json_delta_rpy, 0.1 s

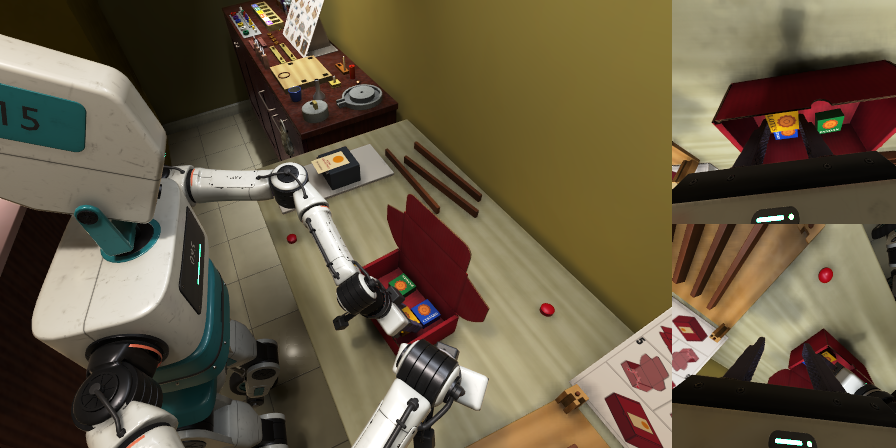R 561 -272 171, 32 23 -92, -75 66 -10, 70. L 557 -77 43, 48 14 -86, -29 96 0, 51. Base. Camera 382 -484 874, 6 67 -74, 97 -21 -11

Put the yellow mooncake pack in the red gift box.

{"left": {"position": {"x": 2.7, "y": 0.7, "z": -5.8}, "rotation": {"roll": 0.1, "pitch": 0.0, "yaw": 0.1}, "grip": 0.50}}
